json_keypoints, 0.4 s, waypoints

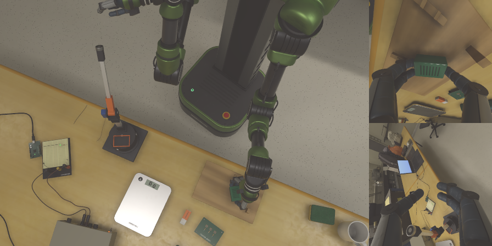R 441 -281 1250, 40 -68 -62, -74 16 -65, 26, tips 0 -22 145, 12 21 146, -12 21 146. L 577 420 795, 18 -18 -97, 70 71 0, 54, tips 0 34 144, 12 -36 147, -12 -36 147. Base. Camera 781 318 2130, -22 -18 -96, -63 78 0
{"right": {"points": [393.4, -199.7, 1323.7, 458.3, -284.6, 1264.7, 424.6, -277.4, 1234.8], "thumb": [0.0, -22.1, 145.0], "index": [11.5, 20.7, 146.4], "middle": [-11.5, 20.6, 146.4]}, "left": {"points": [554.6, 441.6, 911.3, 602.4, 446.0, 795.3, 550.8, 393.5, 795.5], "thumb": [0.0, 34.5, 144.4], "index": [11.5, -36.2, 146.7], "middle": [-11.5, -36.2, 146.6]}, "base": [0.0, 0.0, 0.000]}

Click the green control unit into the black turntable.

{"right": {"points": [393.3, -199.8, 1323.8, 458.1, -284.7, 1264.7, 424.5, -277.5, 1234.8], "thumb": [0.0, -21.2, 144.9], "index": [11.5, 20.0, 146.4], "middle": [-11.5, 20.7, 146.4]}, "left": {"points": [554.7, 441.8, 927.1, 597.1, 440.7, 811.2, 556.3, 399.1, 811.3], "thumb": [0.0, 3.3, 133.1], "index": [11.5, -7.1, 138.7], "middle": [-11.5, -7.1, 138.6]}, "base": [-0.1, 0.0, -0.001]}
